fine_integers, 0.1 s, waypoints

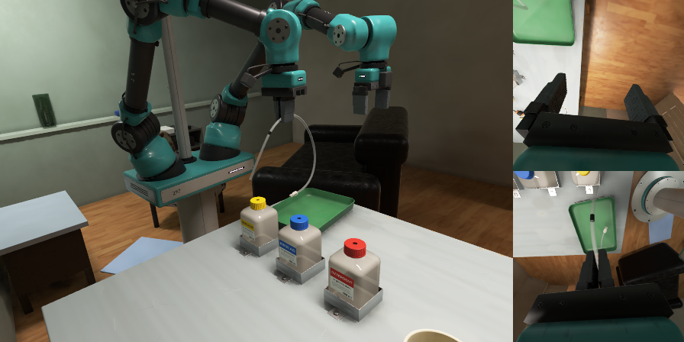R 637 -97 289, 0 0 -100, -100 -7 0, 5. L 717 172 275, 0 0 -100, 7 100 0, 94. Camera 1158 -673 433, -70 63 -34, 69 72 -7
63733,-9737,28937,22945,-21459,-68,496,71732,17163,27498,-1138,-31395,8,9400

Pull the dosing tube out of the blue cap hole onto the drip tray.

63729,-9734,28940,22860,-21591,-13,0,71737,17164,27500,-1139,-31395,7,9400
